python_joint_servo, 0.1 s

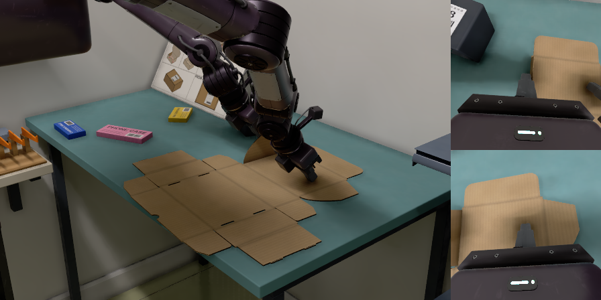R joints 61 12 -111 53 -19 -26 125, 635 -66 18, 59 8 -81, 0 -100 -9, 0. L joints 66 22 -109 65 -26 -31 124, 634 121 56, 58 -1 -82, 1 -100 3, 0. Torso joints 857. Base. Camera -220 -1007 635, 50 77 -40, 83 -56 -2
right.servo_j([1.063, 0.218, -1.934, 0.919, -0.336, -0.458, 2.180])
right.gripper.move(0.000)
left.servo_j([1.146, 0.389, -1.897, 1.131, -0.446, -0.540, 2.167])
left.gripper.move(0.000)
torso.move(0.857)
base.move(0.000, 0.000, 0.000)

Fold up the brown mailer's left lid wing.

right.servo_j([1.053, 0.202, -1.935, 0.889, -0.339, -0.438, 2.176])
left.servo_j([1.083, 0.296, -1.888, 1.006, -0.374, -0.479, 2.165])
left.gripper.move(0.001)
